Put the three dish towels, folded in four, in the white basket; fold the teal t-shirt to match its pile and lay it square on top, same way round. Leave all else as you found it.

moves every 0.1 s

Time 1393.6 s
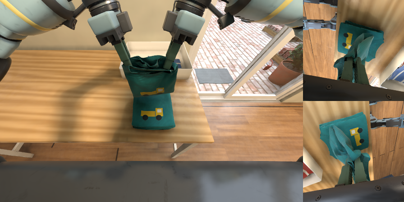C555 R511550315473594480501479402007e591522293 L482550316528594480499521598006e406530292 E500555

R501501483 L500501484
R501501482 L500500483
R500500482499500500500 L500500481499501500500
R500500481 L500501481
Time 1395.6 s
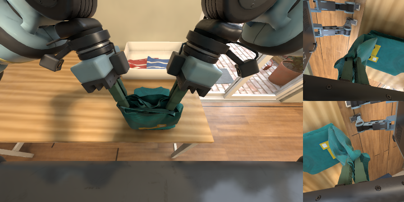C555 R512558284472593475497473404007e602524289 L482558286526592473503528596006e397535289 E500555

R500506500 L500505500
L500503500
R501501500
hold
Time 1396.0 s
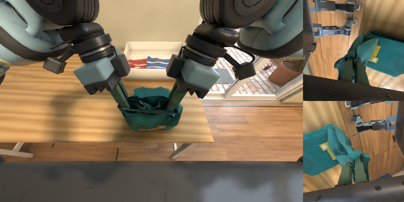C555 R512559284472592475497473404007e602525289 L482559286526592473503528596006e397536289 E500555

hold
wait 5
R499497499499501500500 L500497499
R499495498 L500495498
R500493497499500500500 L499493497499501500500
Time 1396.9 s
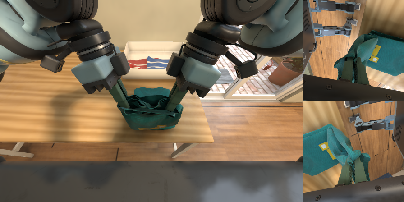C555 R512558283471592474496472404007e602525289 L482557285526592472503528596006e398536289 E500555

R500492496e500492498 L499492496
R499492495498500500500e501492498 L500493494498500500500
R500494493e500496499 L500495492
R500496491498500500500 L500496490498499500500
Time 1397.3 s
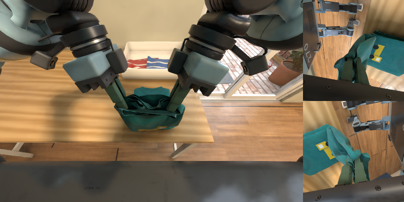C555 R512555281472592472496470405007e602522289 L482555283526592470504530595006e398534289 E500555

R500498489498499500500 L500498489498499500500
R500499488498499500500 L499499488497499500500
R500500488497499500500 L499500487
R500502489 L500502488498500500500
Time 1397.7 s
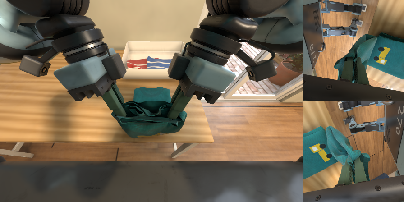C555 R512555276472591469497467406007e602523289 L482554277527591468502533595006e397534289 E500555

R500503490498500500500 L500503490498500500500
R500505493498500501500 L500505493498500500500
R500506495 L500506495498500500500
R500508497499500500500 L500508497
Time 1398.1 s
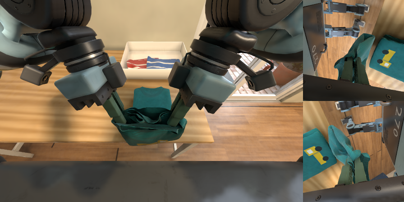C555 R512557273471590467498465406007e602524289 L482556274527590466502535594006e397536288 E500555

R500508498 L500508498499500500500
R500507499499500500500 L500507499
R500506499 L500506499
hold
